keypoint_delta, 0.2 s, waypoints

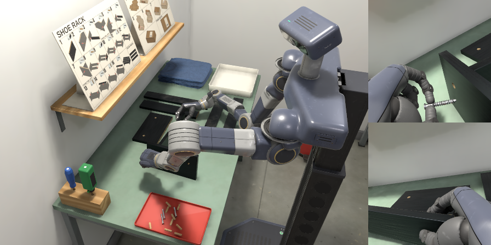R -9 1045 1341, -42 54 -73, -90 -22 36, 9, tips 16 38 123, 20 64 125, 6 61 125, -13 58 121, -28 59 110. L -136 1013 999, -5 92 39, 86 24 -46, 0, tips 18 -36 106, 22 -53 108, 6 -45 63, -10 -43 56, -22 -41 51. Base. Camera 1093, 0 62 79, 100 0 0

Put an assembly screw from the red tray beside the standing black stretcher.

R500504499492499504508503497t500541475i500472487m499482491r501493497l500500500 L497500508492498504491497501t500493497i498506496m500500500r500500499l500499499 B500500500
